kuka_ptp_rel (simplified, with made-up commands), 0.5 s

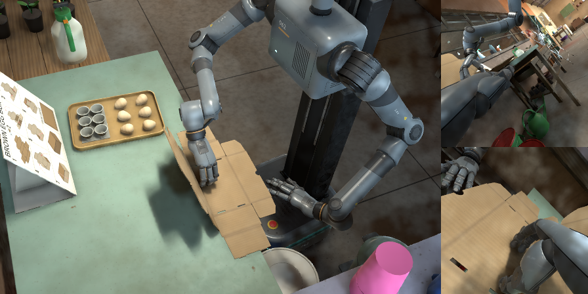R joints 39 28 -59 102 58 -58 -22, 480 81 802, 6 1 -100, 6 100 1, 57, tips 17 10 124, 27 84 125, 6 84 125, -16 84 121. L joints -40 27 8 106 109 -70 -107, 244 249 678, 26 -50 -82, -37 74 -57, 26, tips 58 -103 74, 33 -137 103, 6 -153 101, -21 -141 101. Torso joints 644. Base. Camera 962 914 2080, -35 -54 -76, -87 49 4

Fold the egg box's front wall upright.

R: PTP_REL {A1 -0.28, A2 -1.14, A3 -0.80, A4 -2.60, A5 -0.14, A6 1.42, A7 -1.31}
R: GRIP(57.5)
L: PTP_REL {A1 1.68, A2 0.05, A3 -3.32, A4 1.97, A5 -2.08, A6 3.80, A7 2.94}
L: GRIP(26.0)
L: SET_index({index_x -0.7, index_y -0.3, index_z -0.5})
L: SET_ring({ring_x 0.1, ring_y -3.3, ring_z -3.2})
